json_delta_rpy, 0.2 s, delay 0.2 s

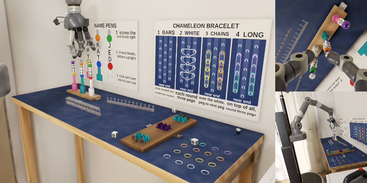R 621 201 209, 0 0 -100, 93 37 0, 21, tips 0 -23 176, 30 123 159, 0 21 178, -30 122 160. Base. Camera -156 -706 336, 78 57 -26, 59 -81 0

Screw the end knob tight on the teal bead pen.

{"arm": {"position": {"x": 8.8, "y": -1.1, "z": 0.2}, "rotation": {"roll": 0.0, "pitch": -0.1, "yaw": 22.4}}}
